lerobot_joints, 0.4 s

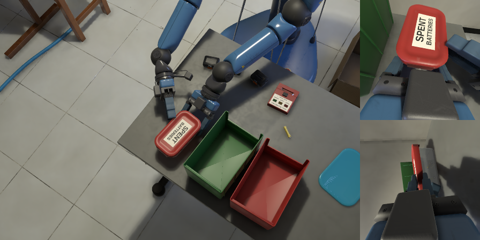R joints -4 36 34 95 -41 -26, 762 -23 64, 69 70 -20, -2 -26 -97, 16. L joints -19 25 59 -25 -29 29, 741 40 22, 85 -7 -53, -8 -100 0, 77. Torso joints 577. Camera 1098 400 1249, -26 -30 -92, -59 80 -9
{"right_j1.pos": -4.0, "right_j2.pos": 36.2, "right_j3.pos": 34.1, "right_j4.pos": 94.8, "right_j5.pos": -40.5, "right_j6.pos": -26.0, "right_grip.pos": 17, "left_j1.pos": -18.6, "left_j2.pos": 25.2, "left_j3.pos": 58.9, "left_j4.pos": -24.6, "left_j5.pos": -29.2, "left_j6.pos": 29.3, "left_grip.pos": 82, "t1.pos": 577.3}

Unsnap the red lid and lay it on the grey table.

{"right_j1.pos": -4.0, "right_j2.pos": 35.6, "right_j3.pos": 36.8, "right_j4.pos": 92.5, "right_j5.pos": -40.5, "right_j6.pos": -22.9, "right_grip.pos": 0, "left_j1.pos": -18.5, "left_j2.pos": 25.9, "left_j3.pos": 56.7, "left_j4.pos": -24.3, "left_j5.pos": -28.9, "left_j6.pos": 29.0, "left_grip.pos": 71, "t1.pos": 577.0}
